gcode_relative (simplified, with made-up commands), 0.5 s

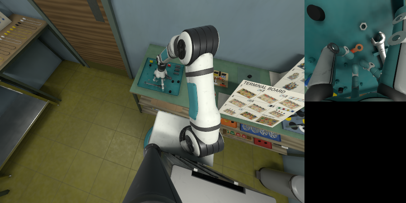R 521 284 15, 0 0 -100, -17 98 0, 22, tips 0 -19 133, 113 -37 129, 11 16 133, -11 16 132, -108 -35 133. Base. Camera -4 205 818, 35 10 -93, 28 -96 0

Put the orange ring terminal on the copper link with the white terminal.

G91 G1 X9.6 Y-15.6 Z12.1 A0.0 B-0.2 C4.4 S22.3
